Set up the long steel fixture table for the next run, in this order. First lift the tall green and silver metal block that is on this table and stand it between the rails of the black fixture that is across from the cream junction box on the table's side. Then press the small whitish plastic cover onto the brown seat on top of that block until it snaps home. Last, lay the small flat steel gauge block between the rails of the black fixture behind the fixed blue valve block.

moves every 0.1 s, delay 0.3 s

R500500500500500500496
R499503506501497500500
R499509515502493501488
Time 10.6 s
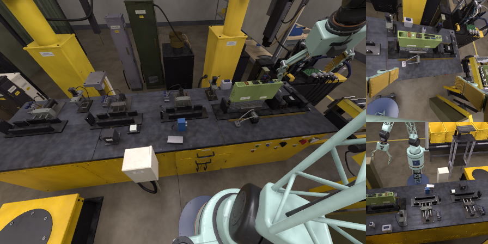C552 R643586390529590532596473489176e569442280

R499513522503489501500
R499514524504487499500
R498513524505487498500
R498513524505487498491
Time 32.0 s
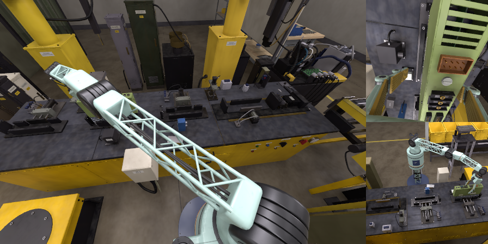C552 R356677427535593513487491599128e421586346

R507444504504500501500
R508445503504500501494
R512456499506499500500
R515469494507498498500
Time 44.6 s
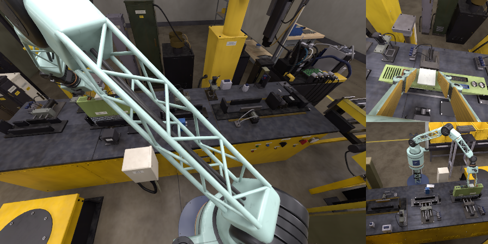C552 R351649430493584554599500513074e438513328

R513474470500494496500
R522479462500488492506
R530491459500483488500
R536503459499480485505
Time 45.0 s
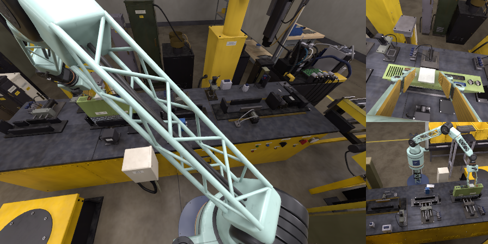C552 R352644426492584554599500514087e440508325

R539509459499478483500
R542510463498477482505
R546512468498476482500
R550515475498475482505
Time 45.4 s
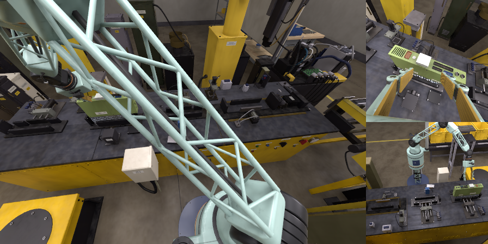C552 R363639409491584554592486537098e448493315

R552517480498474482500
R553519485498474482505
R555520489498474482500
R555520491498474482506
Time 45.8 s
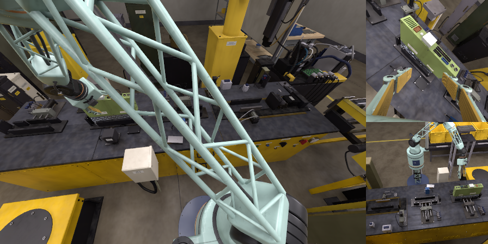C552 R381643395492585551567466566108e455484310

R554521492498474482500
R554520491498474482505
R555520491498475482500
R555521491498474483505
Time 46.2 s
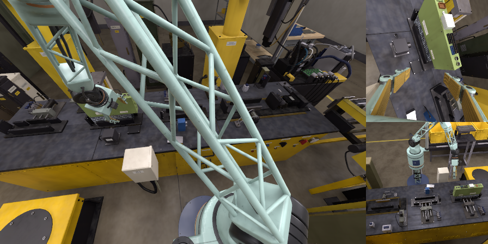C552 R403651390493587548527455585119e462479311

R554521491498474484500
R555521491498474484505
R554521490498474485500
R554521490498473485505
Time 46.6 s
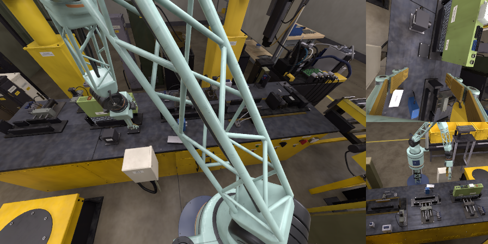C552 R425659386496589545481455587129e468477316

R554521490498473485500
R553522490498474485505
R553525491498474485500
R549529492498475486504
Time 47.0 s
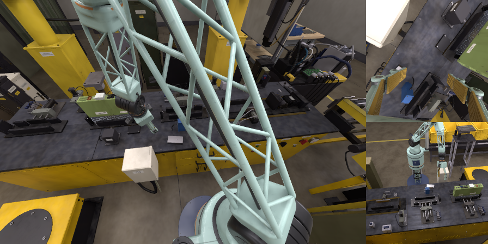C552 R448667382497590542439464571139e474477323

R545535494498477487500
R538542495499480488500
R531548496499482489500
R523550497499486491500
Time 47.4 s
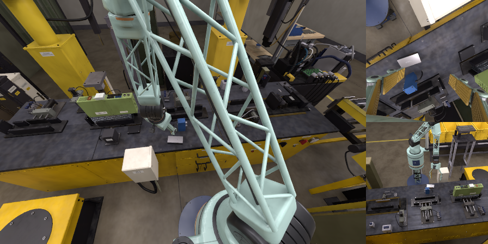C552 R469677378498592540411481541148e479482335

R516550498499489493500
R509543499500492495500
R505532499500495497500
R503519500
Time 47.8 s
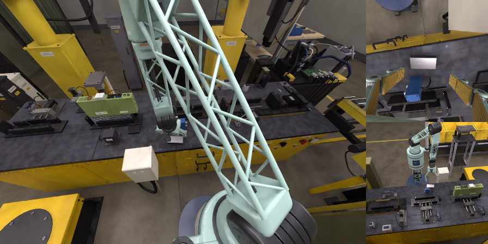C552 R483696376501593538401495514148e476500353

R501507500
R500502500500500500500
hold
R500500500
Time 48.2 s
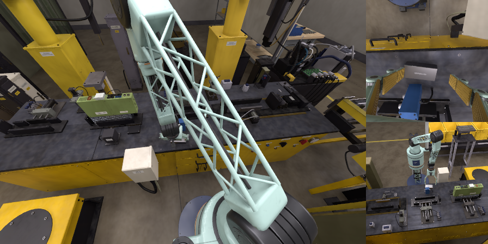C552 R485711376502593538400500505148e471516363

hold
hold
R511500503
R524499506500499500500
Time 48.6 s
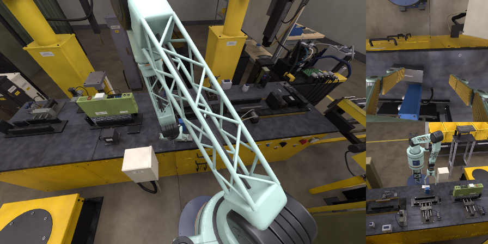C552 R486711376502593538400500505148e471517364

R536498509500498500500
R540499510500498500497
R534507512
R522517513500499500494
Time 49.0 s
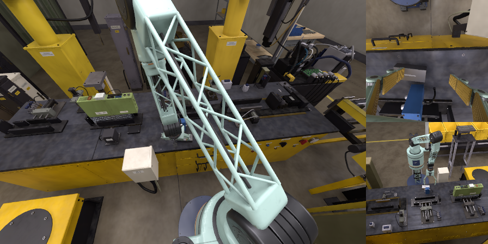C552 R490711377502593538400500505148e475517366

R509522511500500499500
R503519508
R500511504
hold
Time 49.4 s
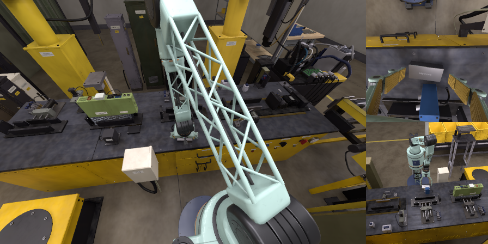C552 R503714382500593537400500502142e491521378

hold
R499499500500500500460
R499500500500500500460
R500500500500500500460
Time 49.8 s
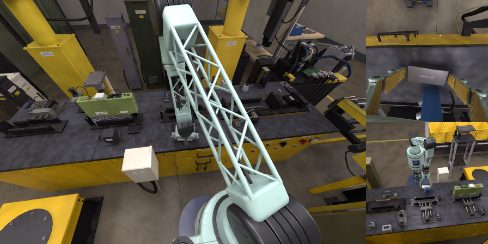C552 R504719384501593537400500503142e490527381

R500500500500500500460
R500500500500500500460
R500500500500500500490
R500500500500500500490
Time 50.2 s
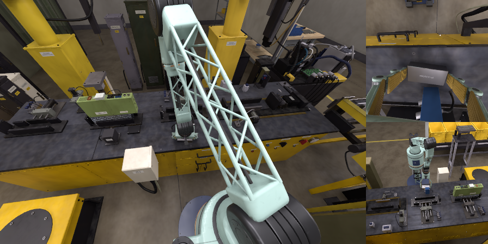C552 R504719384501593537400500503128e490527381

R500500500500500500490
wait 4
R500490500
R500478500
R499461501500499500500
R499444500501498500500
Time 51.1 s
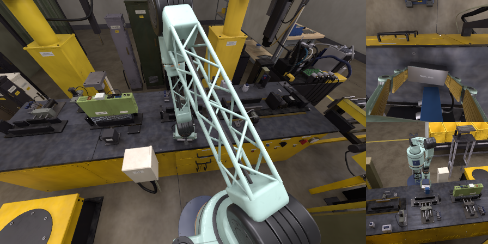C552 R504719384501593537400500503120e490527381

R499438502501498500500
R500440506501498501500
R500452522501497501500
R499462538501497500500
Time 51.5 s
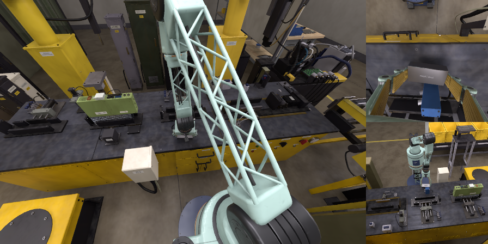C552 R504706384501593536400501501120e494511373

R499476550501497500500
R498487555503498501500
R500494557504498501500
R500496557503498501500
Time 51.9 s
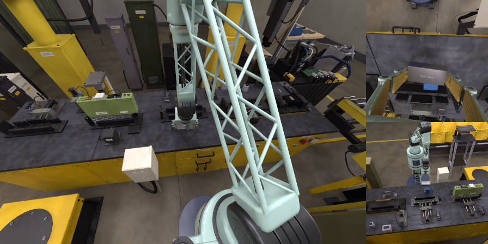C552 R504687393500594535400501497120e505490360

R499494557503497500500
R499494558
R499496557504498500500
R500500555503498501500
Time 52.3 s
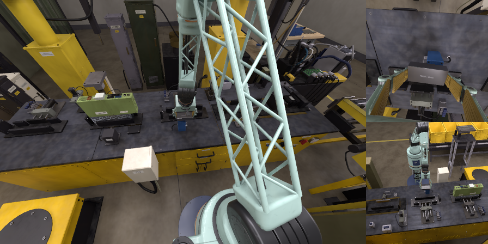C552 R504685416498594534400500494120e513491363

R500509546503497501500
R500520535
R500522520503499499500
R500517507502499499500
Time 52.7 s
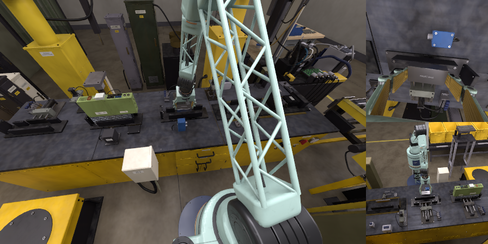C552 R503687439497594535400500490120e517497370

R500507500
hold
hold
hold
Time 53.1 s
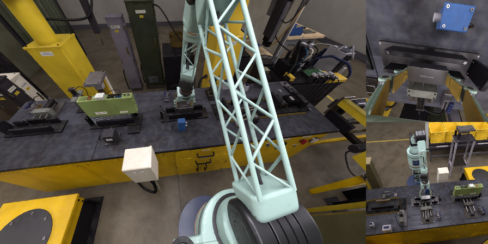C552 R503697449496593536401500488120e517507378

hold
hold
R501500499
R501506499
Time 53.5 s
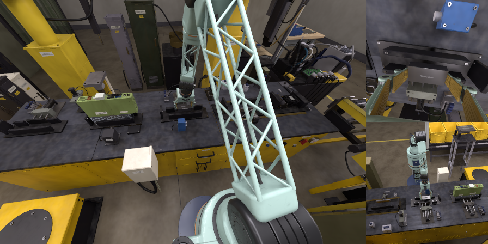C552 R503698449496593536401500488120e517508379

R501513499
R500516499
R500519499
R500519499
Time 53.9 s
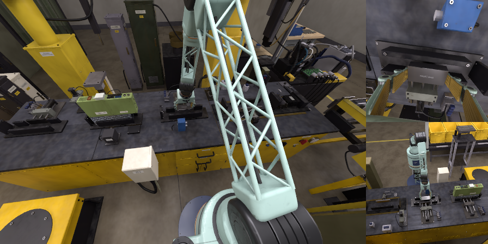C552 R503701450496593537401500488120e517510380

R500515499
R500511499
R501506498
R501504498
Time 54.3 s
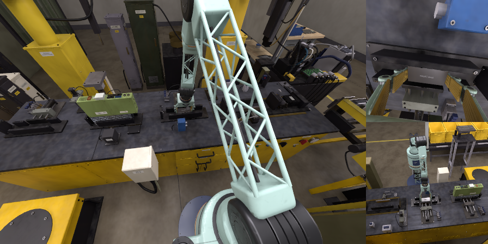C552 R503711450496593536401500488120e515518385

hold
hold
hold
R500502500500500500520
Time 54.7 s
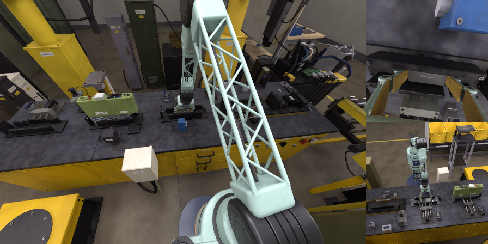C552 R503715450496593537401500488120e515523387

hold
hold
hold
hold
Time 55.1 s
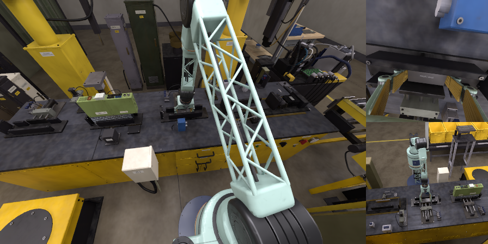C552 R503715450496593537401500487122e515523388

hold
R500495499
R500484499
R500470500
R500457499
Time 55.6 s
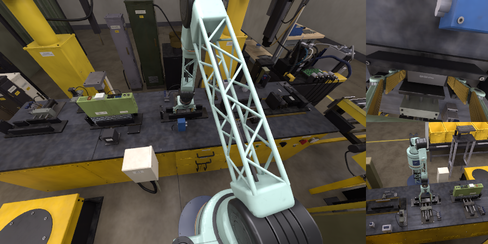C552 R503716450496593537401500487140e515523388

R501450497
R501446493
R501452491
R501461491
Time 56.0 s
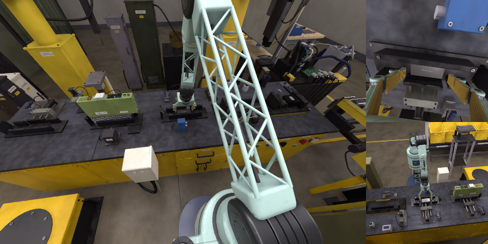C552 R503704450496593537401500487140e516514382

R502470492
R502475492
R502478493
R501482494499500500500
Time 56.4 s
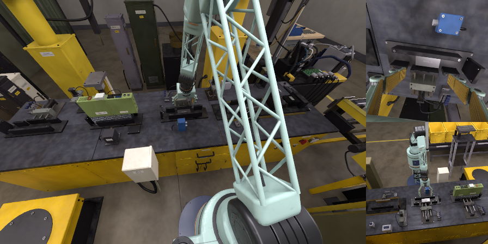C552 R503684447496593537401500487140e519497371

R501491496
hold
R501502499
hold
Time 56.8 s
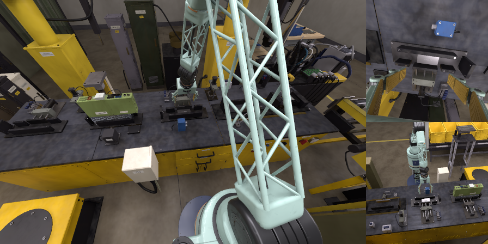C552 R504674444495593537401500487140e521489364

hold
hold
hold
hold
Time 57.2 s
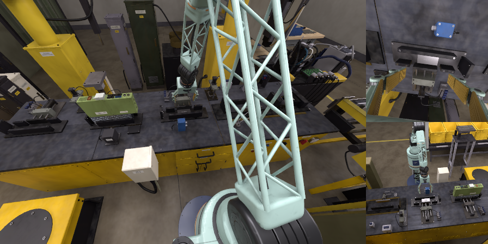C552 R504673444495593537401500487140e521488363

hold
hold
hold
hold
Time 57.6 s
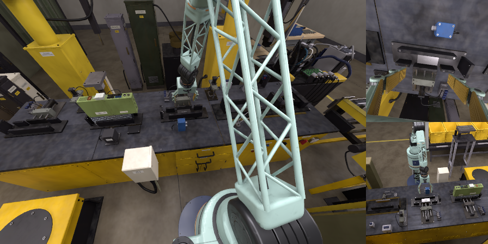C552 R504673444495593537401500487140e521488363

hold
hold
hold
hold
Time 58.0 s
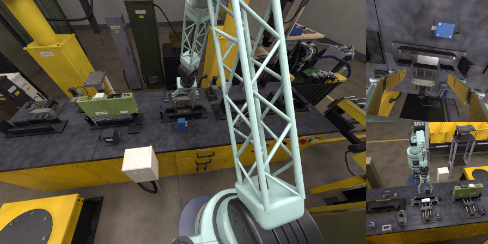C552 R504673444495593537401500487140e521488363

done
